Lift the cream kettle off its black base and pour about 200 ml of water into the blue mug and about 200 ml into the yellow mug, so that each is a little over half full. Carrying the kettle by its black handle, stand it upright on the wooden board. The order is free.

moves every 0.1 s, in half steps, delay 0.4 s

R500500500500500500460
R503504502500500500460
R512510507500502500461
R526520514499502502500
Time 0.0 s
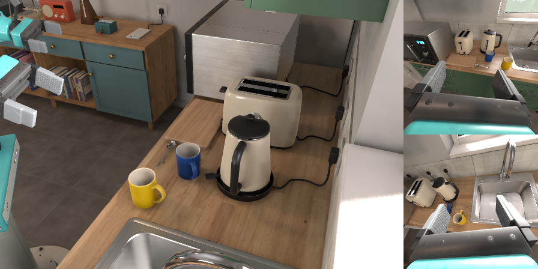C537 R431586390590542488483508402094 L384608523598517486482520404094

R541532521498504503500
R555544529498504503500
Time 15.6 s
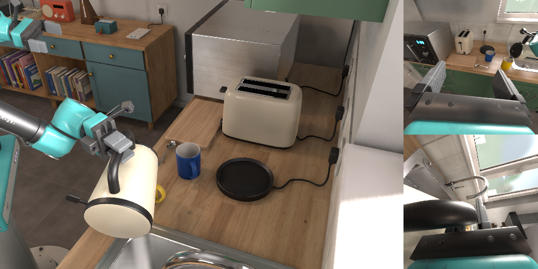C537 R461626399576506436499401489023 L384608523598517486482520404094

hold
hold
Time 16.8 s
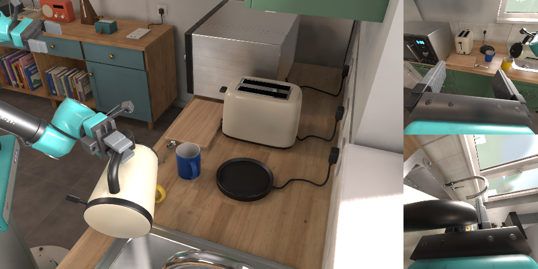C537 R461626399576506436499401489023 L384608523598517486482520404094

hold
hold
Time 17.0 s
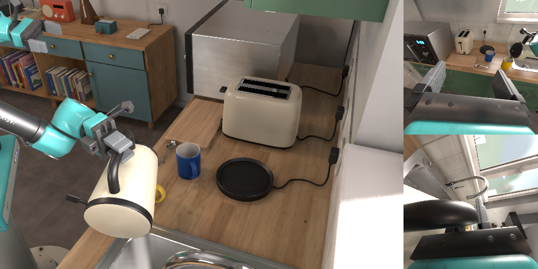C537 R461626399576506436499401489023 L384608523598517486482520404094

hold
hold
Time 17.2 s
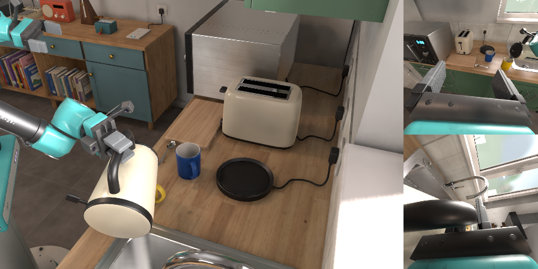C537 R461626399576506436499401489023 L384608523598517486482520404094

R499498494500500500500
R497504489504500500500
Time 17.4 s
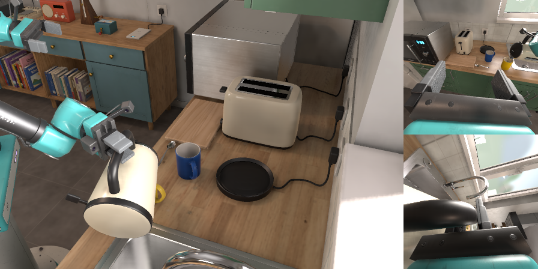C537 R461626399576506436499401489023 L384608523598517486482520404094

R496512476513500499500
R496518469518500497500
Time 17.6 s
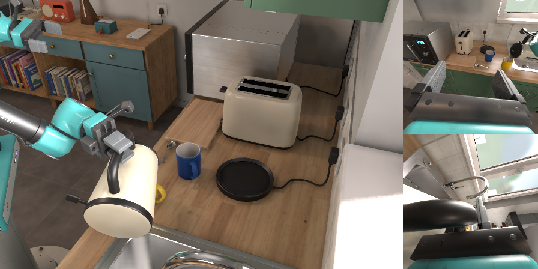C537 R461626399576506436499401489023 L384608523598517486482520404094

R499516464525500497500
R510510469527498498500
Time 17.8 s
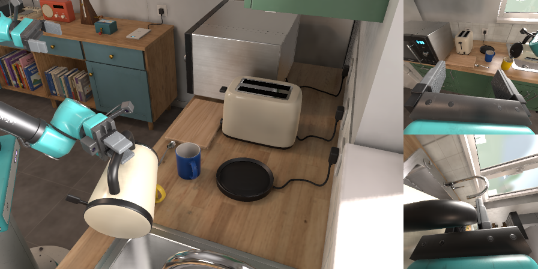C537 R461626398576507436499401488023 L384608523598517486482520404094

R543492496522492499500
R574478529514486500500
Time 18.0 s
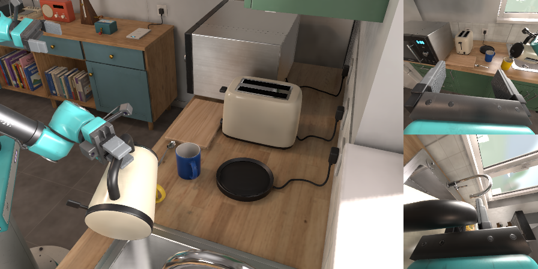C537 R460628395577511437497402481023 L384608523598517486482520404094

R588476552506484499500
R589482558500484500500
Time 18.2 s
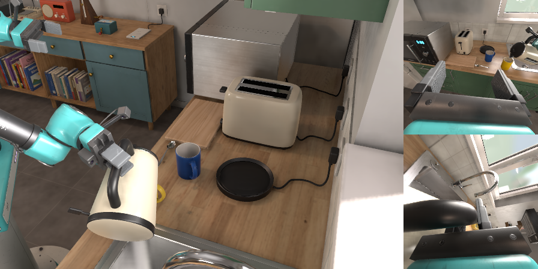C537 R461630392577517438497405470023 L384608523598517486482520404094

R588490562497484501500
R586496563497484501500
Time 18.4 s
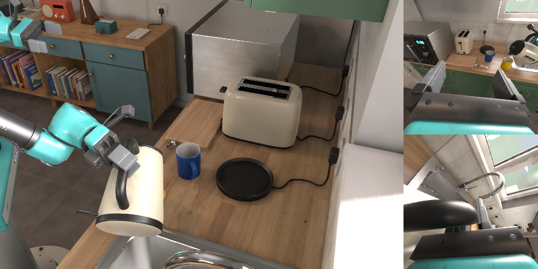C537 R467629392579521443498407463023 L384608523598517486482520404094

R584508566494484501500
R574516563494484501500
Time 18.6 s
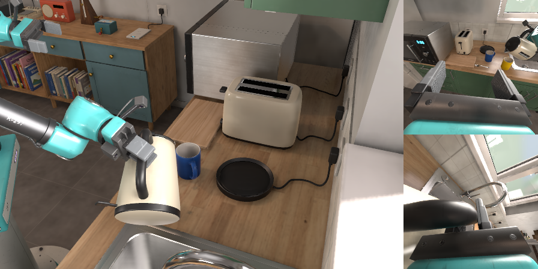C537 R477627398583522448500408461023 L384608523598517486482520404094

R561522561492486502500
R543518553488492500500
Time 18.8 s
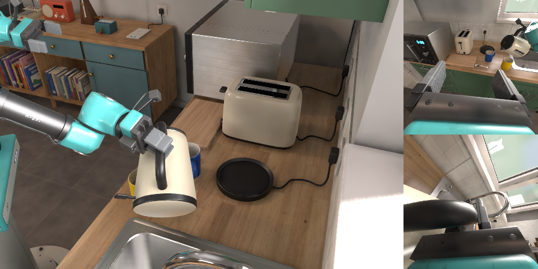C537 R486627405586521453501408462023 L384608523598517486482520404094

R523510538488496500500
R508500521493498500500
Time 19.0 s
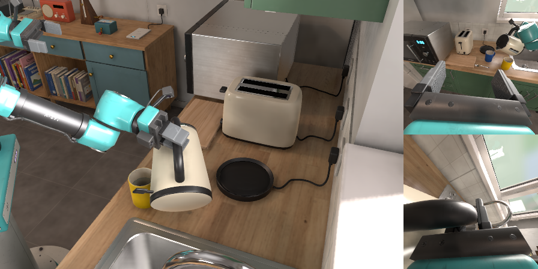C537 R497629414589520459504407464023 L384608523598517486482520404094

R498494511496498500500
hold
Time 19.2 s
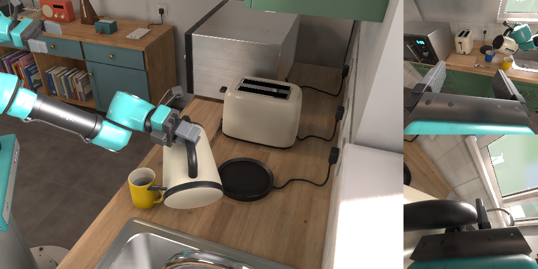C537 R501631418590519461505406467023 L384608523598517486482520404094

R498496499500500500500
hold
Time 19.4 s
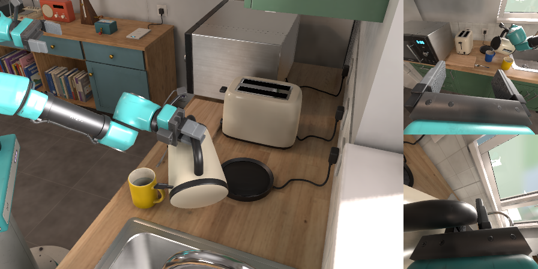C537 R503632422590517461505404471023 L384608523598517486482520404094

hold
hold
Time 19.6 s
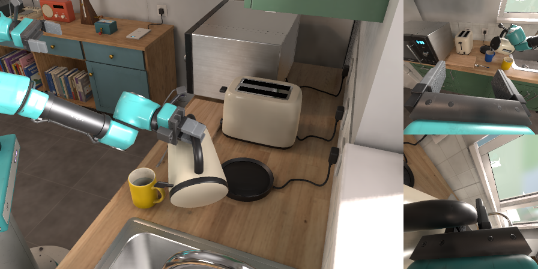C537 R503632423591516461505404472023 L384608523598517486482520404094

hold
hold
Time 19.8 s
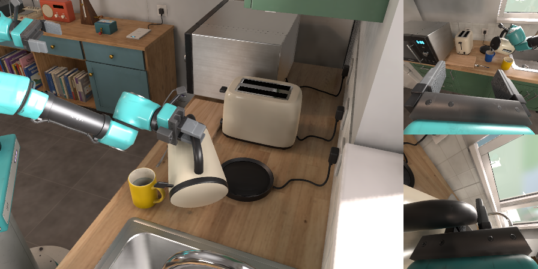C537 R503632422591516461505404471023 L384608523598517486482520404094

hold
hold
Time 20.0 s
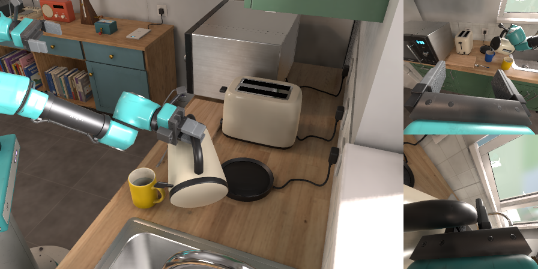C537 R503632422591516461505404471023 L384608523598517486482520404094

hold
hold
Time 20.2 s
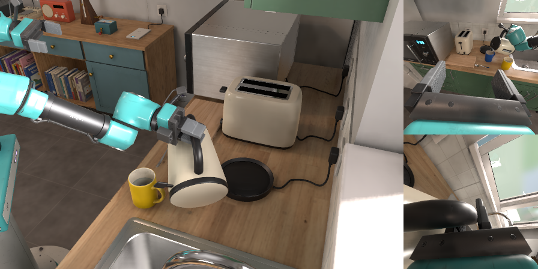C537 R503632422591516461505404471023 L384608523598517486482520404094

hold
hold
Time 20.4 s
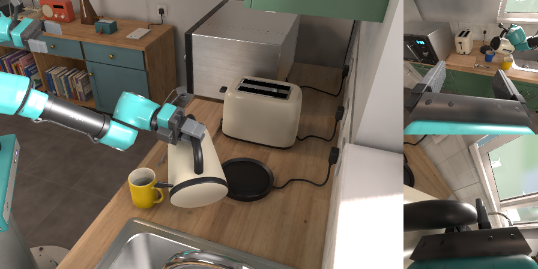C537 R503632422591516461505404471023 L384608523598517486482520404094

hold
hold
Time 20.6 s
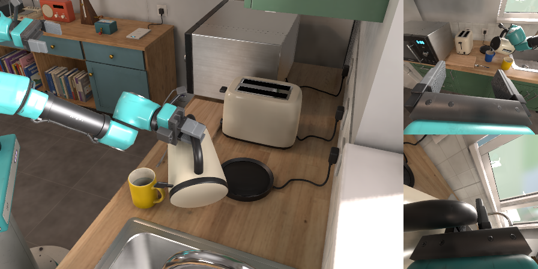C537 R503632422591516461505404471023 L384608523598517486482520404094

hold
hold
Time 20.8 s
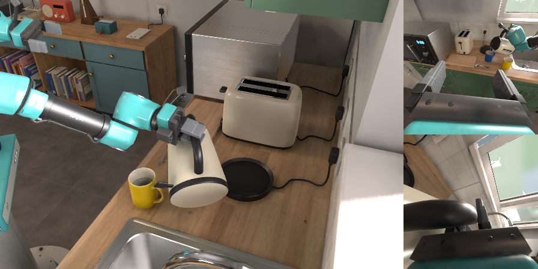C537 R503632422591516461505404471023 L384608523598517486482520404094

hold
hold
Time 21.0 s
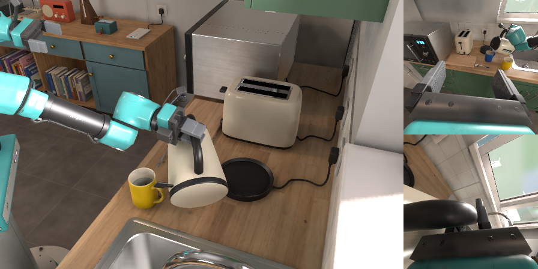C537 R503632422591516461505404471023 L384608523598517486482520404094

hold
hold
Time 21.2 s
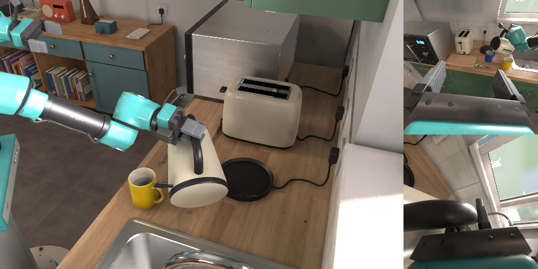C537 R503632422591516461505404471023 L384608523598517486482520404094

hold
hold
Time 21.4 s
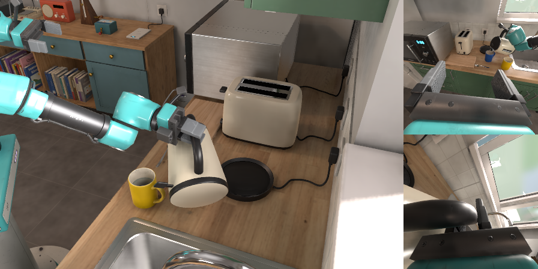C537 R503632422591516461505404471023 L384608523598517486482520404094

hold
hold
